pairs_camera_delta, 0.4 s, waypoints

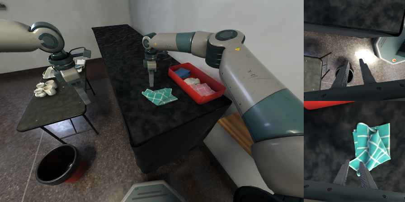R -4 -123 744, 0 71 70, 10 70 -71, 34. L -309 -10 512, 0 69 72, 65 55 -53, 34. Base. Head -6 46. Camera 523, 0 -69 -72

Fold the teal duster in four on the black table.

R: position x=-27 y=-4 z=+12 rotation rx=-0.1 ry=-6.3 rz=-6.5 | L: position x=+0 y=+0 z=+0 | base forward=+0 left=+0 turn_left=+0.0
